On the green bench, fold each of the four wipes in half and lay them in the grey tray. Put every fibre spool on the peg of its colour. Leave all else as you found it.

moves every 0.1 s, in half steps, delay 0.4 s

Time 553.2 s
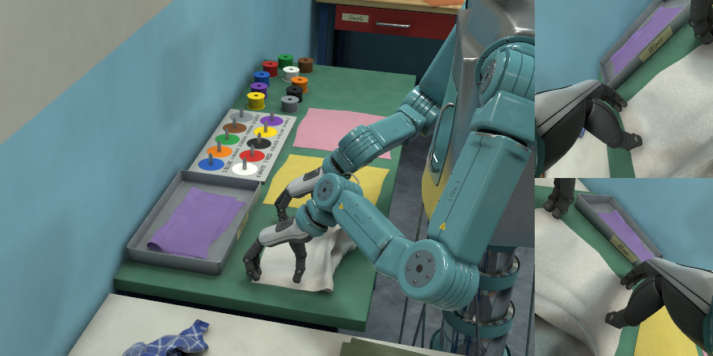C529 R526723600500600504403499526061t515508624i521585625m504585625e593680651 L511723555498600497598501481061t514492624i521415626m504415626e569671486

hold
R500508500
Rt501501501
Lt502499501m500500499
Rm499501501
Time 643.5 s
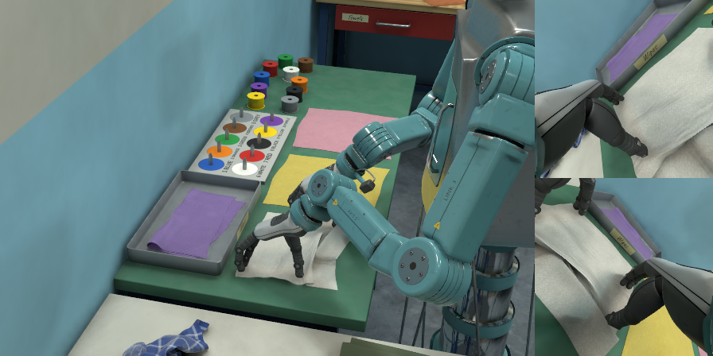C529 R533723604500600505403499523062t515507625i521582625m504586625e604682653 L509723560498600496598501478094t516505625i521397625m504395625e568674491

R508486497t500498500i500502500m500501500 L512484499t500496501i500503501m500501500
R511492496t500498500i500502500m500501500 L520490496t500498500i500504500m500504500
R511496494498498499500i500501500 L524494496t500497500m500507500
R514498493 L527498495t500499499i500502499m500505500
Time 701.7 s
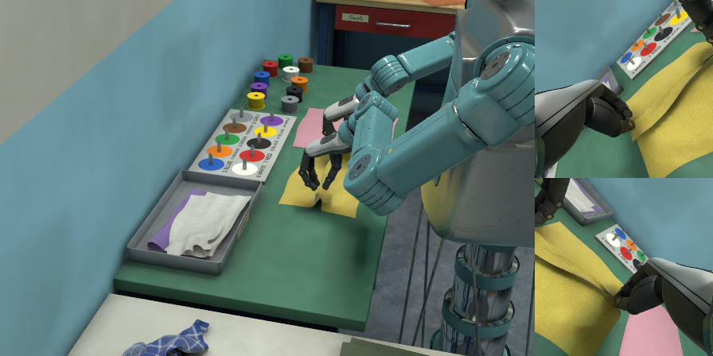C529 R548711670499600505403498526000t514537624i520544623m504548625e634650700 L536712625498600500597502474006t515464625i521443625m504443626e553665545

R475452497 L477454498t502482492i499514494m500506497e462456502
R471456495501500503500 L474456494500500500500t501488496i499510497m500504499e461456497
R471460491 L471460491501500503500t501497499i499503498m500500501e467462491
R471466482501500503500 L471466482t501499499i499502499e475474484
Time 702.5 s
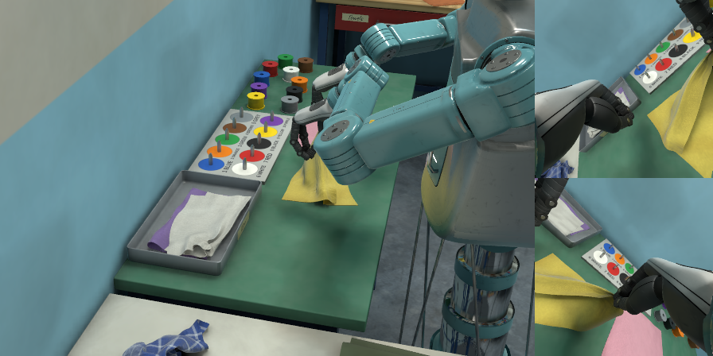C529 R540692669498600505403497526000t514537624i521543623m504548625e625648702 L528692624496600500596503474000t514457624i522449626m504450625e539650545

R476488453502498505500 L478490452500500504500e483492452
R476490451 L478490452500498504500e487496452
R479492450500500504500 L479492450501498503500e490496451
R481496451500500504500 L482496449501500503500e492496447
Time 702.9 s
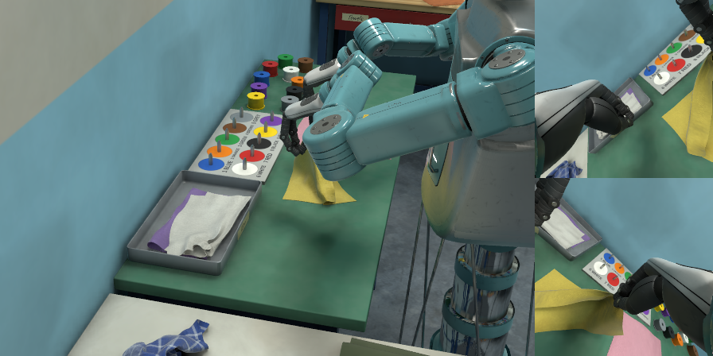C529 R534688662496600505403495525000t514537624i521543623m504548625e617655698 L522687617494600501597506475000t515458623i522449626m504450625e533645538

R484498450502498505500 L484498450500500504500e493496448
R484500448502498505500 L486500449502498505500e496498447
R484500448 L486500449502498505500
R484500448500500504500 L487500448500500504500
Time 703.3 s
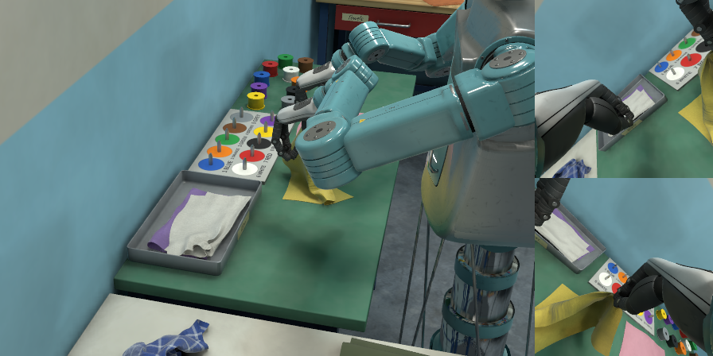C529 R529685652493600506403491525000t514537624i521543623m504548625e608662691 L517685607491600501597509475000t515458623i522449626m504450625e530644528

R484500448502500505500 L485500447500500504500
R487500448502500505500 L485502447500500504500
R485500447500498504500 L486502449500498504500
R484500448500498504500 L486500449500498504500
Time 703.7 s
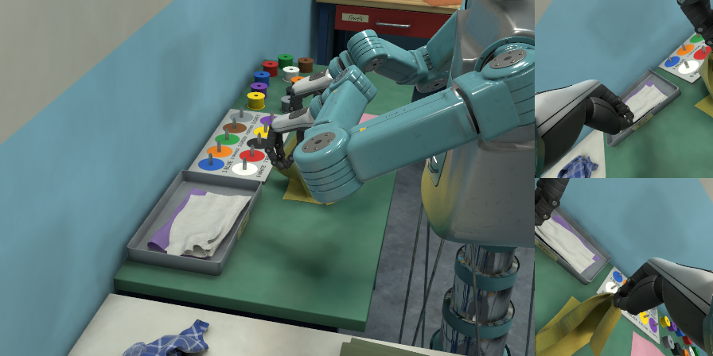C529 R525685641490599507404488524000t514537624i521543623m504548625e600668683 L514685596487599503596513476000t515458623i522449626m504450625e529643517

R485500451502500505500 L486500449501500503500
R486500454e474506466 L486500454503500504500
R489502457500500504500e478502472 L488500459
R490500464e483502474 L492500465500500504500
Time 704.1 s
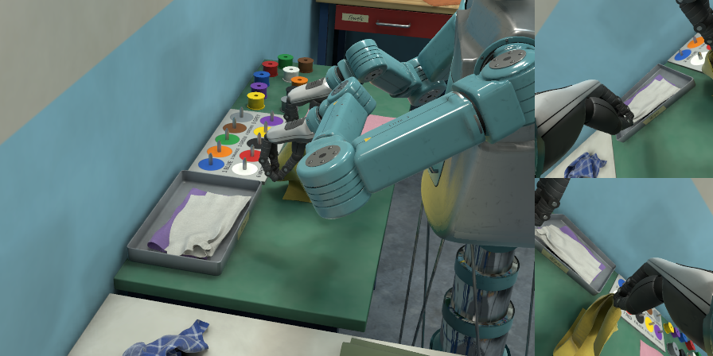C529 R522685630486599508404484523000t514537624i521543623m504548625e594672673 L511685585484599503596516476000t515458623i522449626m504450625e531643505

R491500472501498503500 L492500470
R493500477 L494500475
R495500482499500502500 L495500482499498502500
R497500488499500502500 L496500489
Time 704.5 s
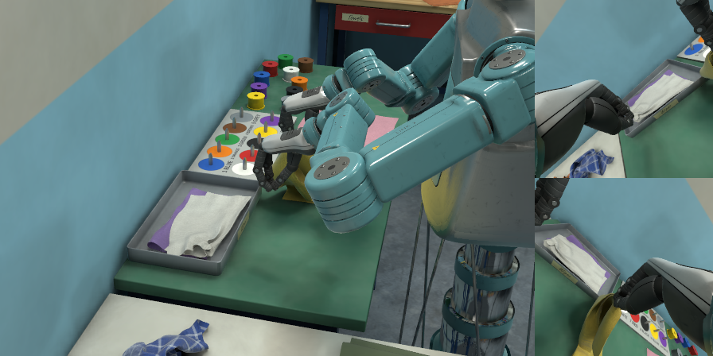C529 R519685620483598509405481523000t514537624i521543623m504548625e589673666 L508685575481598504595519477000t515458623i522449626m504450625e533641494

hold
L501500498
hold
hold
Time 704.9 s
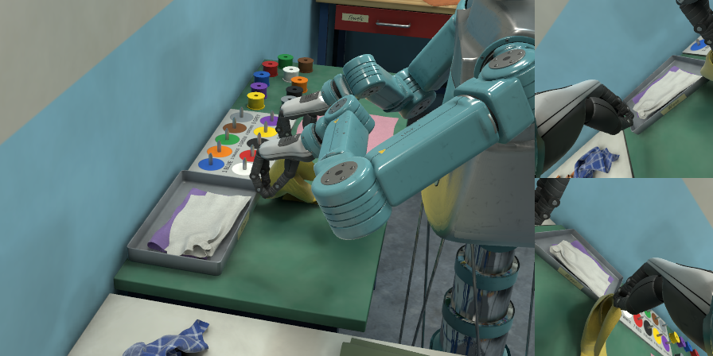C529 R517685615481598509405480522000t514537624i521543623m504548625e586674661 L507685569479598504595521477000t515458623i522449626m504450625e535640488

hold
hold
hold
hold
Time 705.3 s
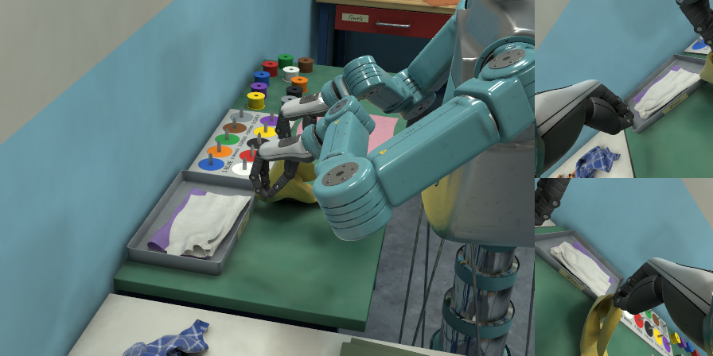C529 R517685614481598509405479522000t514537624i521543623m504548625e586674661 L507685569479598503595521478000t515458623i522449626m504450625e535640488

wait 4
R500496500 L501504498501502498500
R500492500501500498500 L504506495501504498500
R501488498499500497500 L508510493499508497500t500499500i499501500m500498500
R503486499499500497500 L512512493499510497500t500502500i499497500m500496500
R503482499500500496500 L514516489500512496500t500507501i500491501m500493500
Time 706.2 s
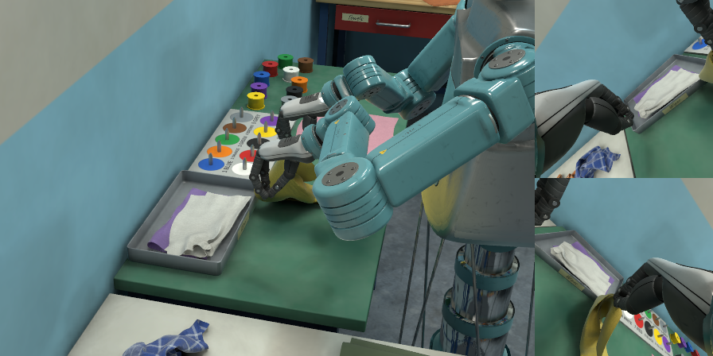C529 R517685614481598509405479522000t514537624i521543623m504548625e586674661 L507685569479598503595521477000t515458623i522449626m504450625e535640488

R503478499498500495500 L515518487498514495500t501503501i500496500m500496501
R503476499498500495500 L518520486499516493500t501506501i500494500m500494501
R504474502498500495500 L519520487499516493500t500502500i499499499m500497500
R504474502500500496500 L519520487499516493500t500506500i500495500m500495500
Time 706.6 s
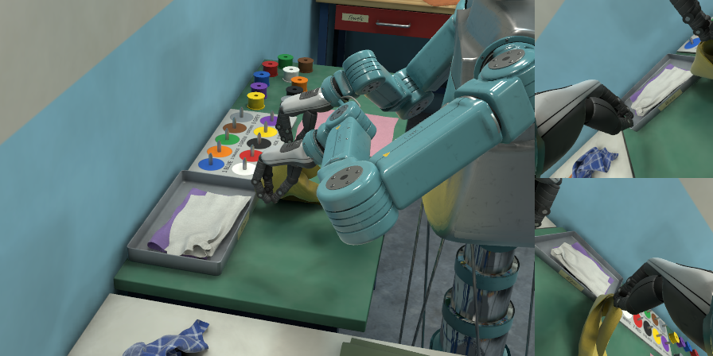C529 R518682614482598508404481522000t514537624i521543623m504548625e585673660 L509687567481598504594519472000t514460624i521447626m504447625e537640485

R503476499500500496500 L518520486498516495500t500501500i500499500m500499500
R503476499498500495500 L518522484498516495500t500505500i500494500m500495500
R503476499498500495500e478488496 L519520487498514495500t500504500
R500484500e468472520 L512512493500508496500
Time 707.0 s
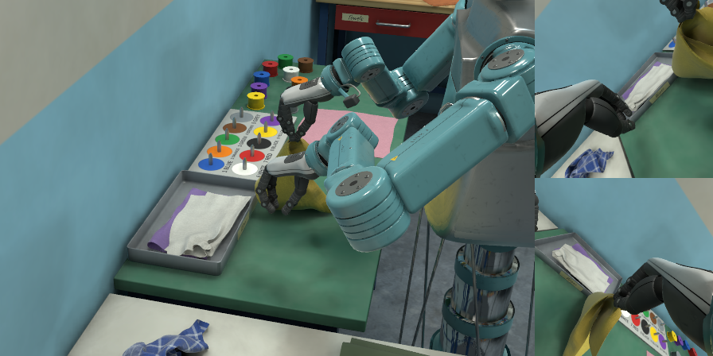C529 R519677614486599507404485523000t514537624i521543623m504548625e582672658 L513691564487599505591514461009t515465624i521441625m504441625e540639479

R500494500e463456545 Li500499500
Re464446554
Re463440551
Re465436546
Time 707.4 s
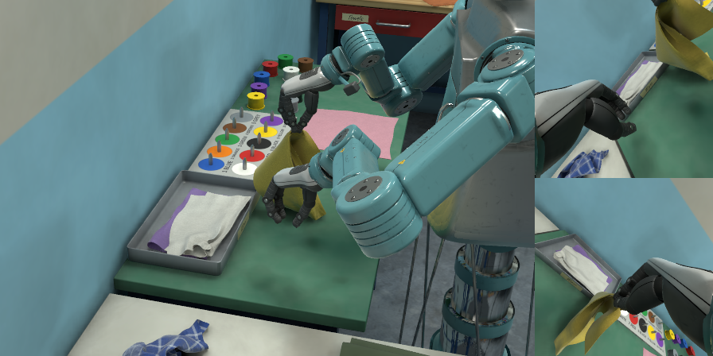C529 R519672614489599506403488523000t514537624i521543623m504548625e578670657 L517696562491599505587510451019t515470624i521436625m504436625e543638475

Re466434539
Re468430536
Re468428529
Re471424524
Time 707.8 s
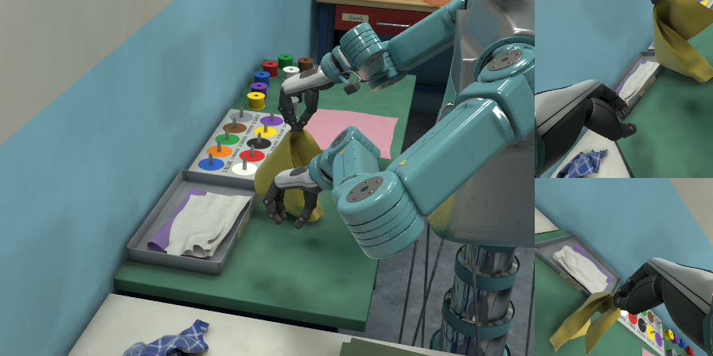C529 R519672614489599507403488523000t514537624i521543623m504548625e570660667 L517696561492600505587510451021t515471624i521435625m504435625e543638474

Re473422520
Re475420515
Re476420509
Re479418503
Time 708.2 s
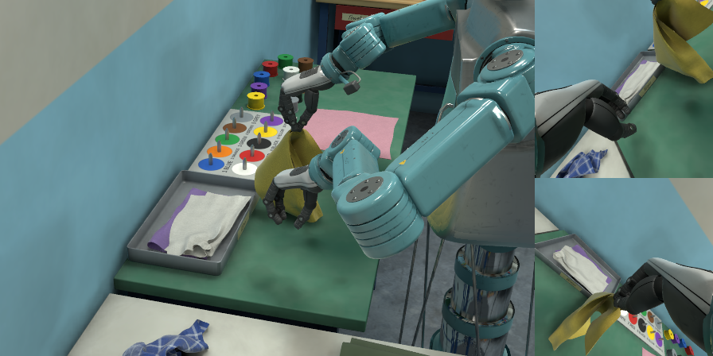C529 R519672614489599507403488523000t514537624i521543623m504548625e563645675 L517696561492599505587510451021t515471624i521435625m504435625e543638474

Re481418498
Re483416490
R500492500499500497500e489434490 L508506497498506499500t500503500i500498500m500498500
R502482501e496458498 L519516493499512497500t501500500i500501500m500500499
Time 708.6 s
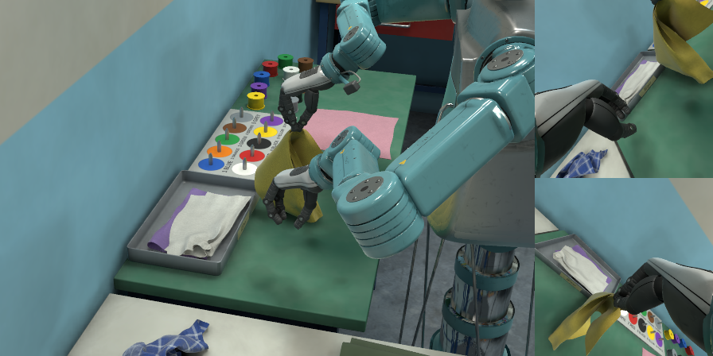C529 R519672614489599507403488523000t514537624i521543623m504548625e558628678 L517696561492600505587510451021t515471624i521435625m504435625e543638474

R504474500500500496500 L528522491499516497500t500504500i500496500m500496500
R505472498500500496500 L533524491499516497500t500501500i500499500m500499500
R504472497499500497500 L533524491497516496500t500505500i500494500m500495500
R504472500499500497500 L534526489496516498500t500501500i500498500m500499500
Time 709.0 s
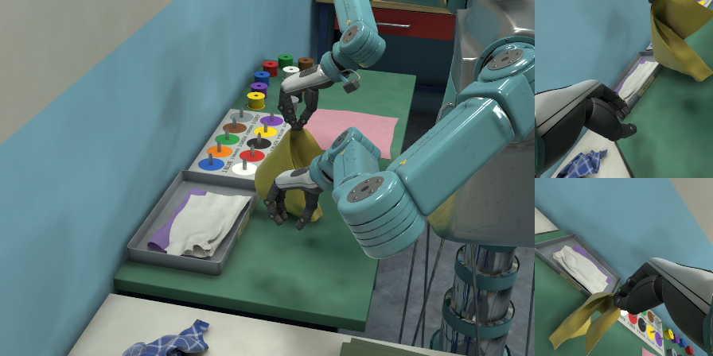C529 R519671614490599506403489523000t514537624i521543623m504548625e554612677 L518697561492600505585509449023t515472624i521434625m504434625e543637474

R504472500 L533526491498518499500t500505500i500495500m500495500
R505474498499500497500 L535526492499518497500t500501500i500499500m500498500
R505474498499500497500 L533524491499516497500t500505500i500496500m500495500e510496489
R504474500 L533524491499516497500t500501500i500499500m500499500
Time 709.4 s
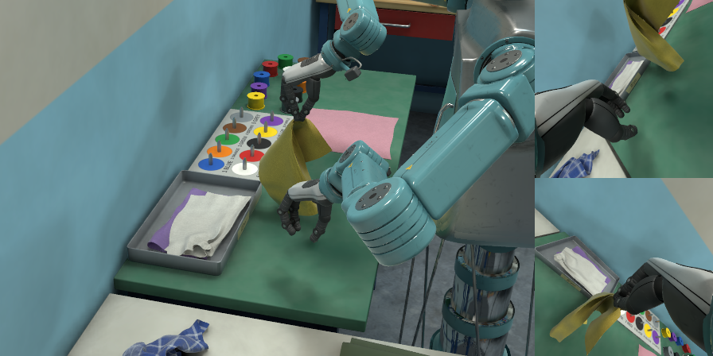C529 R520665614493600506403492523000t514537624i521543623m504548625e554608677 L525702559495600504579507439029t515475625i521431626m504431625e546638470

R503476499499500497500 L530522492498514499500t500505500i500495500m500496500
R503480499 L526520492498512499500t500501500i500499500m500499500
R502484501 L520514496499510497500t500505500i500496500m500496500
R502488501 L514510498499506497500
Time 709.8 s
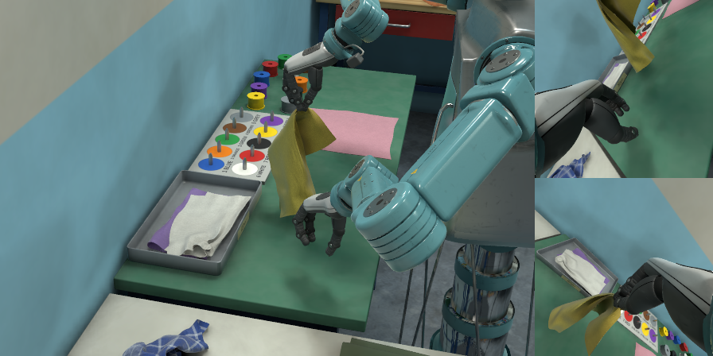C529 R522660614494600505403493523000t514537624i521543623m504548625e555605678 L532707557496600504570505429037t515479624i521427626m504427625e549638468

R500492500501500498500 L507506499500504500500m500497500
hold
L501500498
hold
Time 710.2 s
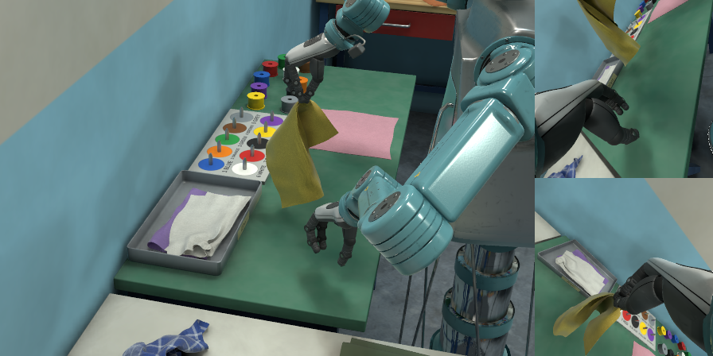C529 R522656614495600505403494523000t514537624i521543623m504548625e555602678 L537711556498600503564504423043t515482625i521424626m504424625e551639467

hold
hold
hold
hold
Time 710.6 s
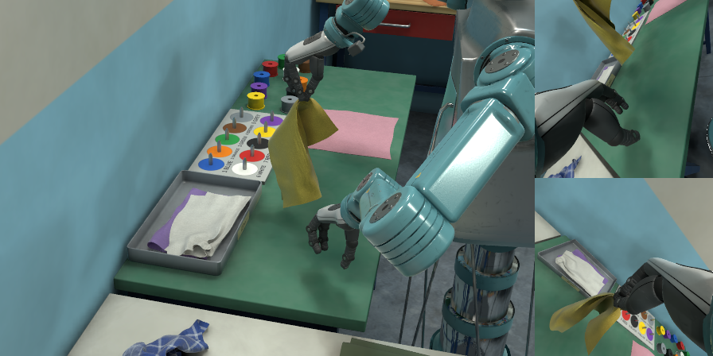C529 R522655614496600505403495523000t514537624i521543623m504548625e555602678 L538711556498600503563504423047t515484624i521422626m504422625e551639466

hold
hold
hold
hold
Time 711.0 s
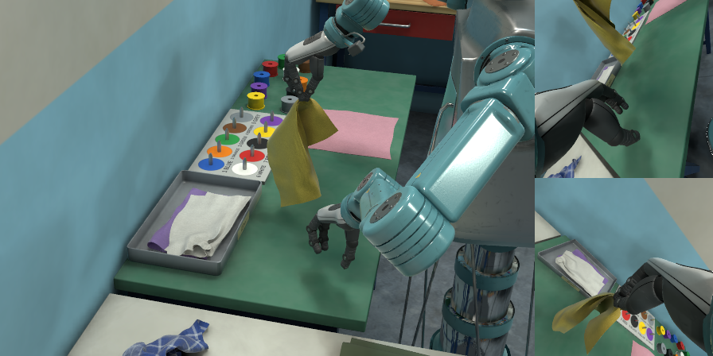C529 R522655614496600505403495523000t514537624i521543623m504548625e555602678 L538711556498600503563504423047t515484624i521422626m504422625e552639466

hold
hold
hold
hold
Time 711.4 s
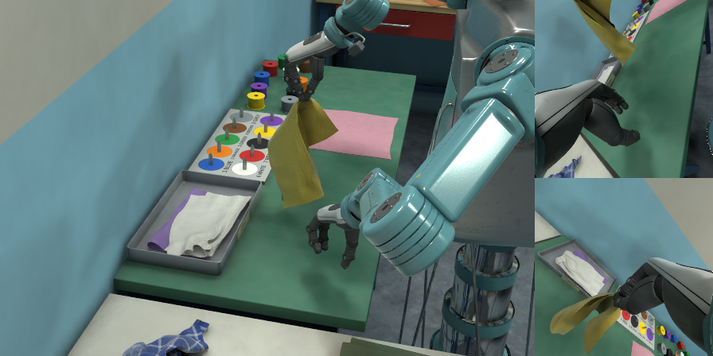C529 R522655614496600505403495523000t514537624i521543623m504548625e555602678 L538711556498600503563504423047t515484624i521422626m504422625e552639466

hold
hold
hold
hold
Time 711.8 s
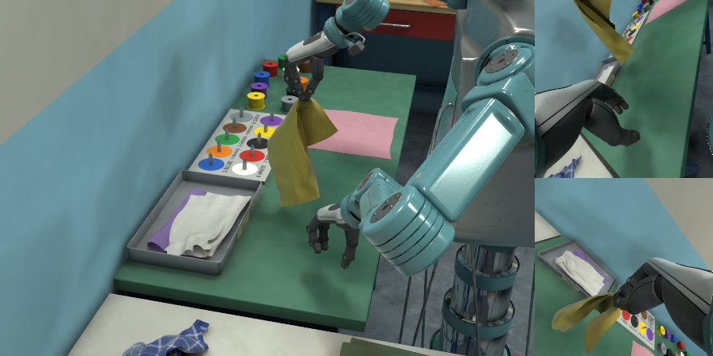C529 R522655614496600505403495523000t514537624i521543623m504548625e555602678 L538711556498600503563504423047t515484624i521422626m504422625e551639466

hold
hold
hold
hold
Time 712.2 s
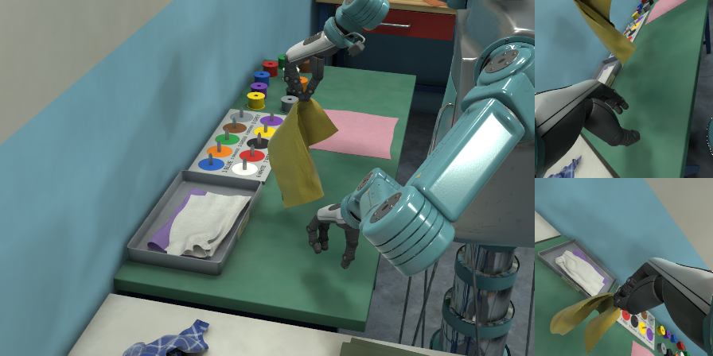C529 R522655614496600505403495523000t514537624i521543623m504548625e555602678 L538711556498600503563504423047t515484624i521422626m504422625e551639466

hold
hold
hold
hold
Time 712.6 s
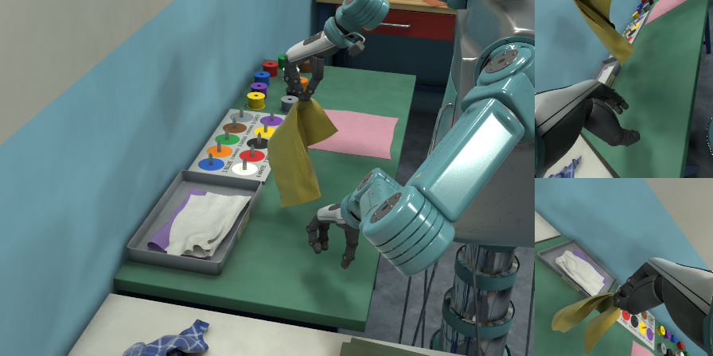C529 R522655614496600505403495523000t514537624i521543623m504548625e555602678 L538711556498600503563504423047t515484624i521422626m504422625e551639466

hold
hold
hold
hold
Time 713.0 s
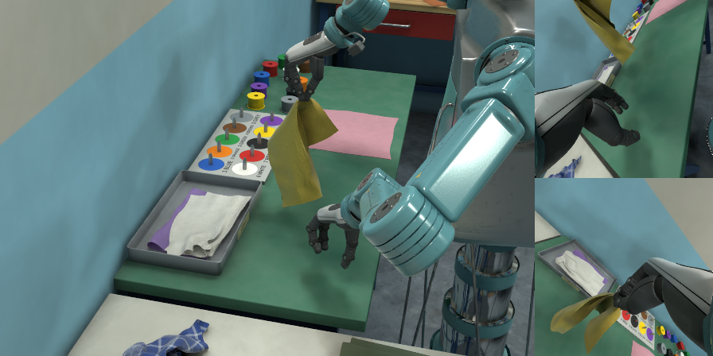C529 R522655614496600505403495523000t514537624i521543623m504548625e555602678 L538711556498600503563504423047t515484624i521422626m504422625e551639466

hold
hold
hold
hold
hold
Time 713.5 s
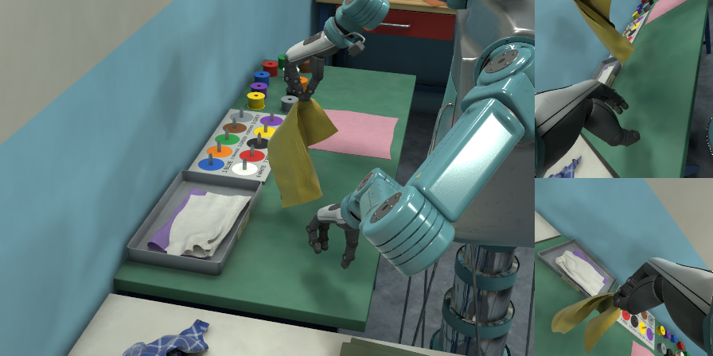C529 R522655614496600505403495523000t514537624i521543623m504548625e555602678 L538711556498600503563504423047t515484624i521422626m504422625e552639466

hold
hold
hold
hold
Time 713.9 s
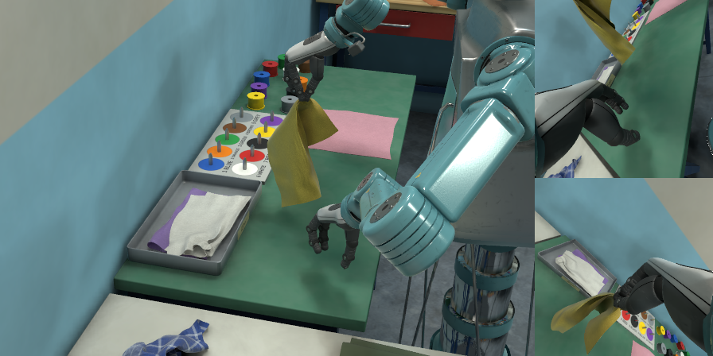C529 R522655614496600505403495523000t514537624i521543623m504548625e555602678 L538711556498600503563504423047t515484624i521422626m504422625e552639466

hold
hold
hold
hold
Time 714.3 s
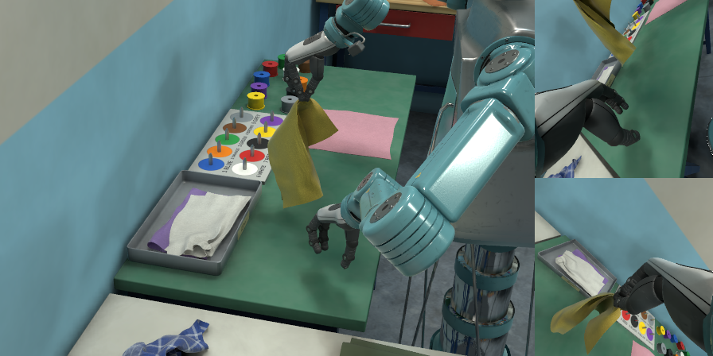C529 R522655614496600505403495523000t514537624i521543623m504548625e555602678 L538711556498600503563504423047t515484624i521422626m504422625e552639466

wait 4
R500500500500502500500 L499500502501500498500i500499500
R500500500500504500500 L496498503501498498500t501501500m500499500
R499500502500504500500 L496498505504496497500i500499500
R501500503500506500500 L496496505504496495500t500502500i500498500m500499500
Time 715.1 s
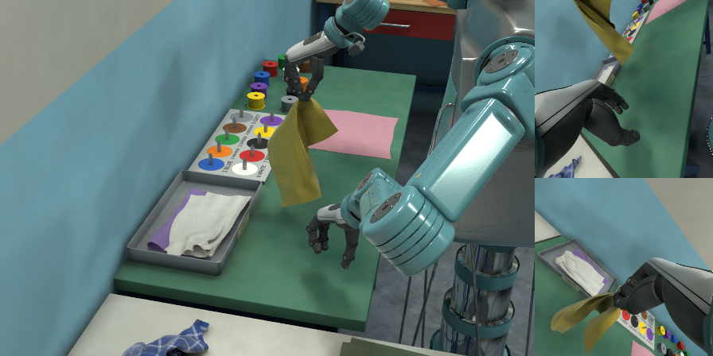C529 R522655614496600505403495523000t514537624i521543623m504548625e555602678 L538711556498600503563504423047t515484624i521422626m504422625e552639466

R500500504500508500500 L496496505504496495500m500499500
R501500503500508500500 L495494506506494496500t500502500i500498500m500498500
R499500502500510500500 L494494508507492494500
R498500504500510500500e497492496 L493494510508492493500t500502500i500498500m500498500
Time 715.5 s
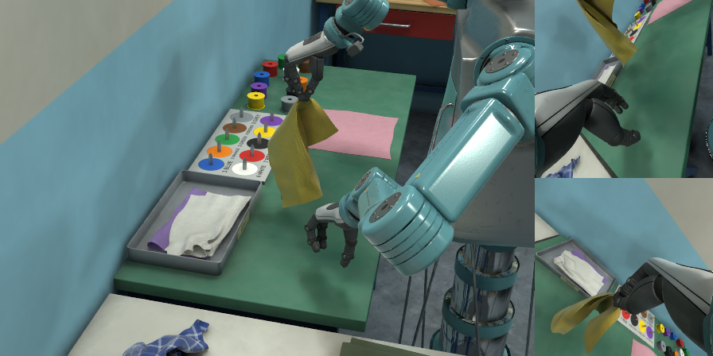C529 R522655614496600505403495525000t514537624i521543623m504548625e555602678 L538711557500600505565504424049t515485624i521421626m504421625e551639466

R500498504499512502500e497488492 L492492512508492493500t500502500
R499498506500514500500e497484492 L490492511510492494500t500502500i500498500m500498500
R499500506500514500500 L490490511511490492500t500502500i500498500m500498500
R499500506500514500500e497484488 L490490511511490490500t500502500i500498500m500498500
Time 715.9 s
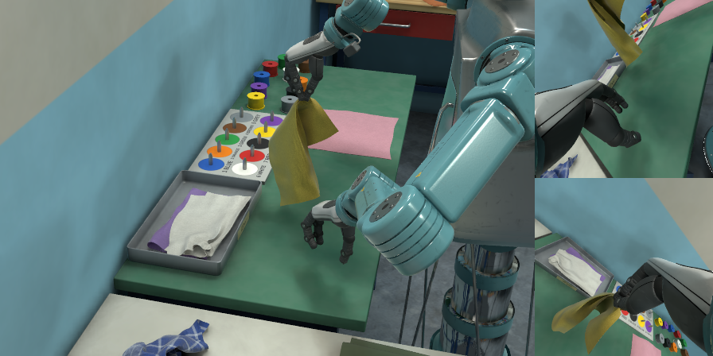C529 R522655614497600505405495532000t514537624i521543623m504548625e554602677 L536710558503600509568505427053t515487624i521419626m504419625e551639466

R500500504500516500500e496480489 L490492513511490490500t500503500i500498500m500498500
R499498506500516500500e497480488 L490492513509490491500i500498500m500498500
R499500506500516500500e495486487 L491490514509490491500t500503500i500497500m500497500
R499498506500516500500e498482490 L489490515511490492500
